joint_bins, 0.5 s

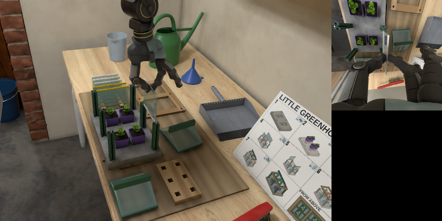R joints -20 23 -4 118 -2 30 17, 635 166 276, 15 0 -99, 99 3 15, 0, tips 0 -11 175, 30 96 176, 0 9 177, -30 95 176. Torso joints 570. Base. Camera 339 -653 787, 33 75 -57, 93 -36 6

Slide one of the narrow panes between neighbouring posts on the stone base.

131 138 130 131 131 115 127 0 128 128 128 128 128 128 128 128 128 128 128 128 128 128 128 128
